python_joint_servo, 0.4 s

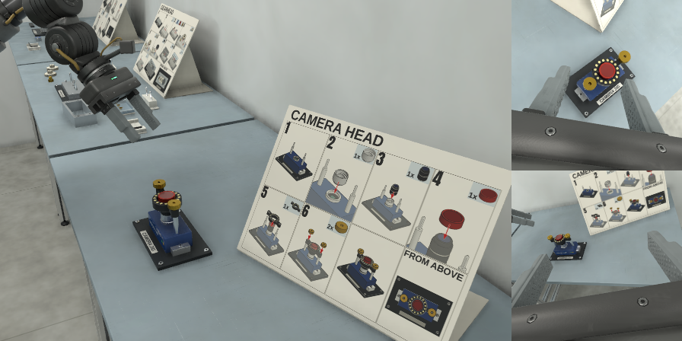R joints 54 75 -14 117 -56 20 -83, 512 -339 1173, 59 75 -30, 77 -64 -6, 110. L joints 128 28 -112 131 -65 -19 -2, 540 149 1043, 65 -16 -74, -24 -97 0, 60. Torso joints 655. Camera 889 -715 1414, -13 88 -45, 99 15 0
right.servo_j([0.948, 1.303, -0.249, 2.050, -0.985, 0.353, -1.441])
right.gripper.move(0.110)
left.servo_j([2.225, 0.485, -1.947, 2.282, -1.129, -0.333, -0.036])
left.gripper.move(0.060)
torso.move(0.655)

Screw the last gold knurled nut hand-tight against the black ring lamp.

finish()
